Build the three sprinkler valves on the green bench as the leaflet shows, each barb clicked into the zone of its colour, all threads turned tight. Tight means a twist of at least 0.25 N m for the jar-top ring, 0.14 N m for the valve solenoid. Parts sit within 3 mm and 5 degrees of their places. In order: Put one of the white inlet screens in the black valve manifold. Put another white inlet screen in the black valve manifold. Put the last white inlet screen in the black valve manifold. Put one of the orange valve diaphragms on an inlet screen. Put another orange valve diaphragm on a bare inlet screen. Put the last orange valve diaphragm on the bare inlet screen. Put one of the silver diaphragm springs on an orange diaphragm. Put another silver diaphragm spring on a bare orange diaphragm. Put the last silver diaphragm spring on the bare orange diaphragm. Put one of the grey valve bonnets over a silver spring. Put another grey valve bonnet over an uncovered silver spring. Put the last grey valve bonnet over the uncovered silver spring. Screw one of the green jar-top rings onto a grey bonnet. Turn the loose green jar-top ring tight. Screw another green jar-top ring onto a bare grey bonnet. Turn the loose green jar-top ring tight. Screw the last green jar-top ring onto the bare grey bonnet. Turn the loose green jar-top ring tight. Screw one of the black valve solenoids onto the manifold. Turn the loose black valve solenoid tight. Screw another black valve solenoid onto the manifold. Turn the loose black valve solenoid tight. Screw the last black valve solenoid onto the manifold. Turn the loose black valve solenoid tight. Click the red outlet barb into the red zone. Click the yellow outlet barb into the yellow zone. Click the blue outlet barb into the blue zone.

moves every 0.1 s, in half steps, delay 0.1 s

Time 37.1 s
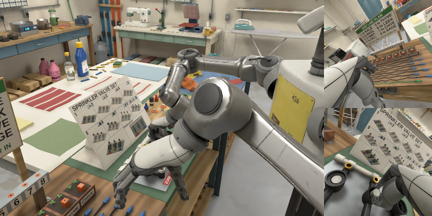C527 R499666481500600500415500553011t515531634i517569635m507549568r489546560e536593550 L498599344500600500600500503104t509510633i525388635m507387635r489387631e583575282

Rt499496500i500504500
hold
Rm500499503r500499503
Ri500502500m500499507r500499506
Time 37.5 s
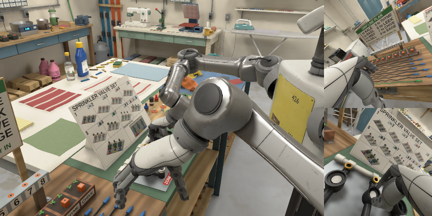C527 R499666481500600500415500553017t515528634i517573635m507549568r489546560e536593550 L498599343500600500600500503104t509510633i525388635m507387635r489387631e583575282

Rt500499500m499498508r500499507
Rm499499508r500499506
R501488504m499500502r500499505
R503466509m500500502r500499504
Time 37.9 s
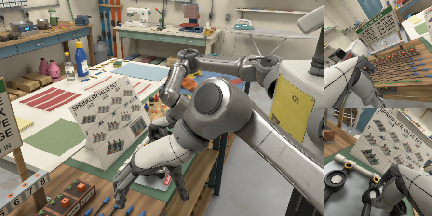C527 R499666481500600500415500553017t515527634i517575635m507546577r489544568e536593550 L498599343500600500600500503104t509510633i525388635m507387635r489387631e583575282

R506454530500504500500m500500502
R511462567500508500500
R514476597500512500500t500499500i500501500m500501502
R515488609500514500500
